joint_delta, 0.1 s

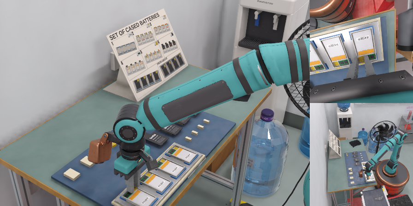R joints -25 0 121 0 59 26, 550 231 48, 0 0 -100, 2 100 0, 18. Camera 34 904 863, 47 -71 -53, -84 -55 0

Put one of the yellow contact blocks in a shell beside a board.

R500500500500499499512
